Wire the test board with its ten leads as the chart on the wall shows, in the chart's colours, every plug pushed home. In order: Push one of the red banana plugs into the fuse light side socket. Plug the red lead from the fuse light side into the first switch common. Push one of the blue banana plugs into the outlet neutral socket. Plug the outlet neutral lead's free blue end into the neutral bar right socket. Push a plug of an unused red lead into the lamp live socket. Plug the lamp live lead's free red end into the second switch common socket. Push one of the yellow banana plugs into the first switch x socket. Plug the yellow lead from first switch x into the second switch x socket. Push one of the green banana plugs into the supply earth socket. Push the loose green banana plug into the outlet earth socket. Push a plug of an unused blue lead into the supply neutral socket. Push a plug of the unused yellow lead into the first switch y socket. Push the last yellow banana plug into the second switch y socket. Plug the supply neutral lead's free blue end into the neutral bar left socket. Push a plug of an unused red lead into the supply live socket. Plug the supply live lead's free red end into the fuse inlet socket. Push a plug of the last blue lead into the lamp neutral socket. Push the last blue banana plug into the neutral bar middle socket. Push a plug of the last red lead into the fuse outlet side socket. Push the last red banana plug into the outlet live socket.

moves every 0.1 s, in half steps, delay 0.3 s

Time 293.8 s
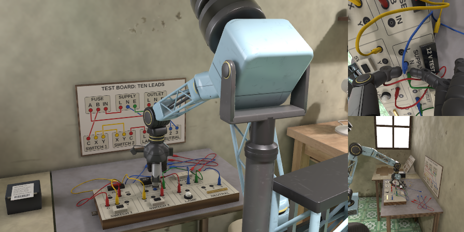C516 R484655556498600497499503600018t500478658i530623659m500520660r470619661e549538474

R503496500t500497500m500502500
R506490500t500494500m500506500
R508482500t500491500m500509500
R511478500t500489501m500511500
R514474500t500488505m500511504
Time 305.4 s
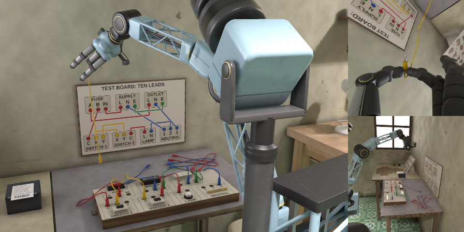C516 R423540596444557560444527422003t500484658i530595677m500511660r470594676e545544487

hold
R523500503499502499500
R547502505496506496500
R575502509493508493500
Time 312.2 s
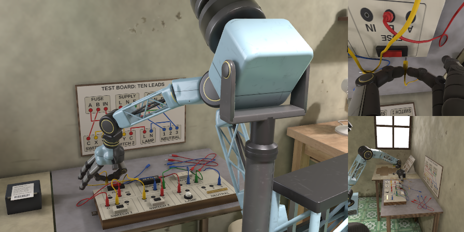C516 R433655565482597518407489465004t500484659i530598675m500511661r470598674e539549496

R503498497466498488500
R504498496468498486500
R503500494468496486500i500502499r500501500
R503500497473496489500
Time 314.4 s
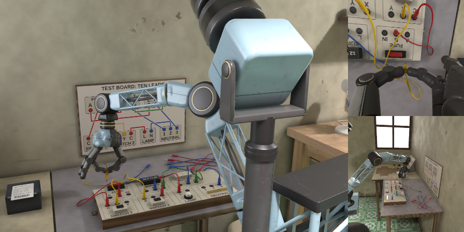C516 R434644563497598479407489465004t500484659i530596675m500511661r470596676e532562514

R548478438510460499500
R554492429511454500500
R556496425513450502500
R557500426511450503500
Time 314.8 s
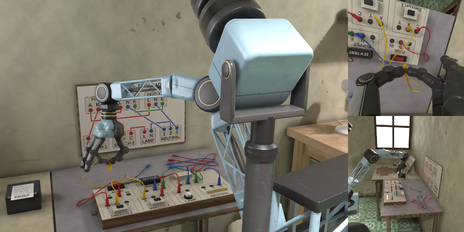C516 R440634555500598482413491451004t500484659i530595676m500511661r470595676e536556507

R554504426511454503500
R550512433508462503500
R542524443506470503500
R528534465503482500500
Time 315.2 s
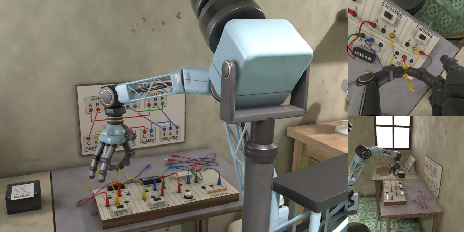C516 R451633541502600491435495424004t500484659i530595676m500511661r470595676e546545492

R515540481500492500500
R504544493500498500500
R503544497
R501536499
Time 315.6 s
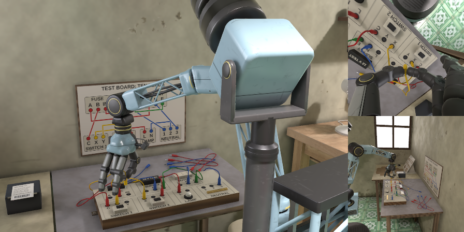C516 R458639531502600496450498414004t500484659i530595676m500511661r470595676e553539478

R499528501
R500516500
R500506500
hold
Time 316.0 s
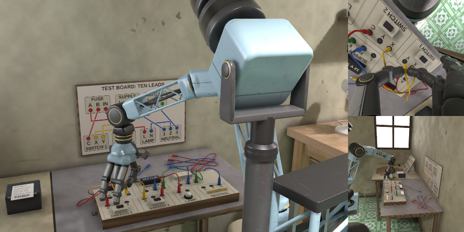C516 R458647530502600496450498413004t500484659i530595676m500511661r470595676e552540481

hold
R500504500
R500510500501500499500
R501514501
R501512501503500500500
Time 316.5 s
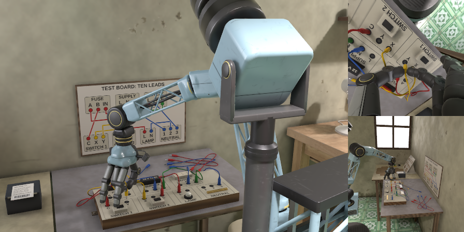C516 R458648530502600496450498413004t500484659i530595676m500511661r470595676e552540481

R501510501
R500510500
R500510500
R500510500
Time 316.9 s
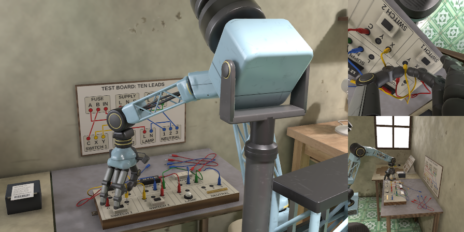C516 R459651531503600497450499413004t500484659i530595676m500511661r470595676e552540482

hold
hold
hold
R500506500
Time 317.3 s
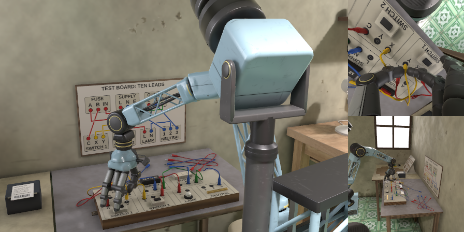C516 R458652531502600498450499413004t500484659i530595676m500511661r470595676e551540482

R500510500
R500512500
R501514499
R501514499
R500516500
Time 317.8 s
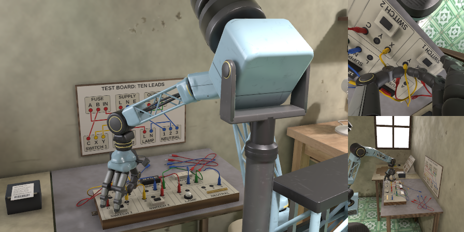C516 R458653531502600498450499413004t500484659i530595676m500511661r470595676e551540482

R500518500
R500520500
hold
hold
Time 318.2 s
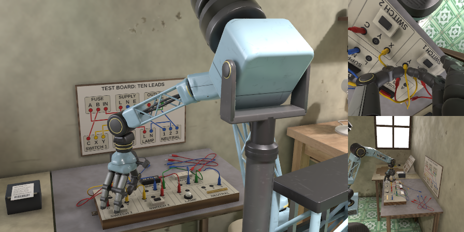C516 R458654531502600498450499413004t500484659i530595676m500512661r470595676e551541483

hold
R500504500
R500498500
Rt500511492i500507496m500482488r500507496
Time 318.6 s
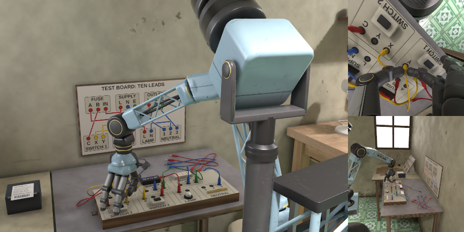C516 R458656531502600498450499413004t500484659i530595676m500511661r470595676e551541483

Rt500501496i500520489m500497495r500519489
Rt500494499i500522487m500508499r500520488
Rt500493499i500516489m500510499r500516489
Rt500493501i500512490m500510501r500513490
Rt500496500m500504500
Rt500499500m500501500
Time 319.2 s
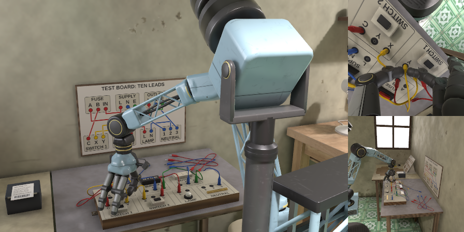C516 R458656531502600498450499413006t500483657i530612667m500512659r470611667e551541483

Rr500502498
hold
hold
R504494499t500498500m500502500
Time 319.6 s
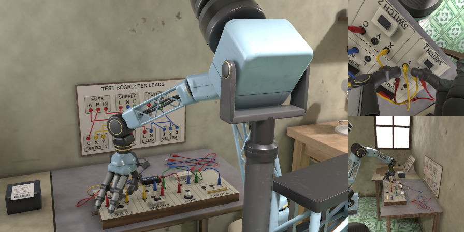C516 R458655531502600498450499413021t500477657i530624657m500521660r470624657e551541483

R506488497t500494500m500505500
R507482496t500491500m500508500
R509478495t500488501m500510500
R513472493t500485503m500511503
R517468492t500482510m500512509
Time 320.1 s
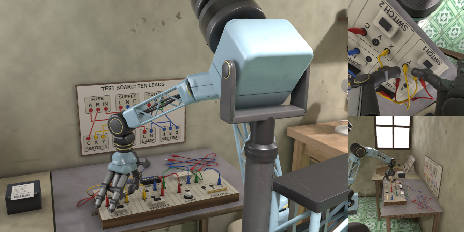C516 R459654530502600498450499413027t500474658i530624657m500524660r470624657e551540482

R517468492t500485509
R517466492t500496504m500498496
R514458498500504500500t500512493m500491492
R511454509499510499500t500518492m500489494
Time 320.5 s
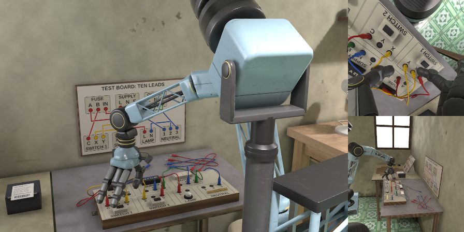C516 R462648529502600498450499413062t500454665i530624657m500540668r470625657e554538476

R503458535499530499500t500516492m500490498
R496468562499550501500t500509496m500490500
R492482576499566501500t500504498m500495500e493514551
R492492579499574501500t500502500m500496500e490518554
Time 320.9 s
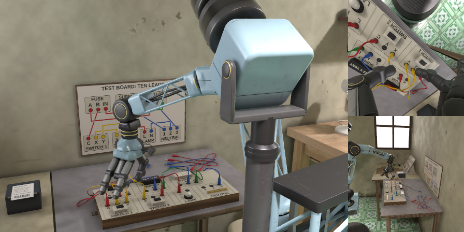C516 R464640529502600497446499416041t500466661i530624657m500530660r470625657e555537471

R492500579500578503500t500503501e487518548
R492500576500580503500t500500501m500499500
R494500575501580504500t500504498i500498502m500494497r500498502
R492502576503578503500t500501500i500501500m500499500r500500501
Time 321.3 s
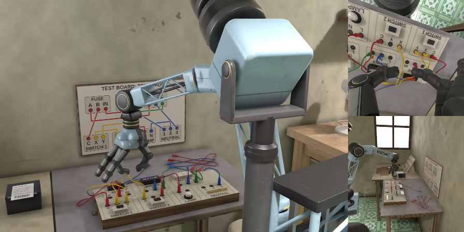C516 R463637544500600496414498449027t500472657i530624657m500522660r470625657e554539480

R491502575503578503500t500501500
R491500575503578503500t500504499i500497502m500494498r500497503
R494500575503578503500t500501500i500499500m500501500r500500499
R494500575503576503500t500502501i500501499m500502501r500501499
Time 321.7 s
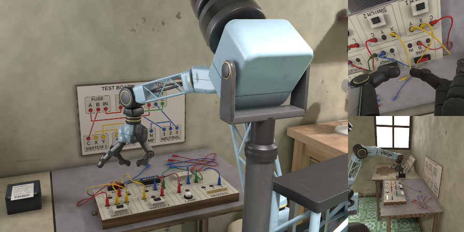C516 R461637559496600498400496502021t500474657i530624657m500519659r470624657e551542487

R492510579504574502500t500501501
R491518583504572502500
R491534578503560500500
R493548568503548500500
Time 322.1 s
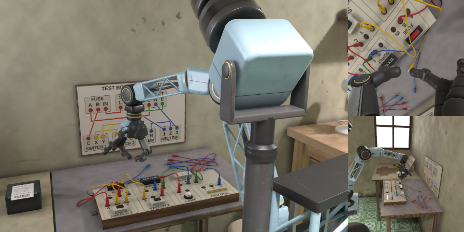C516 R460637575495600502416495553020t500476658i530624657m500519660r470624657e546546494

R496562542503528500500
R497568520503512500500
R500570503501502501500
R500570500e500510517
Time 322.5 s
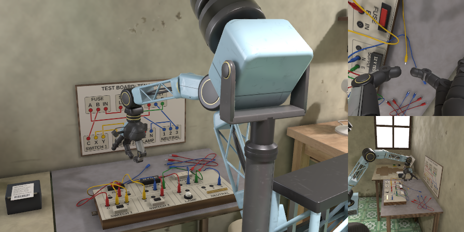C516 R459644589496600505443494582020t500477658i530625657m500520660r470625657e539552503

R501562499e501508516
R501550499e498508513
R499526499e498504504
hold
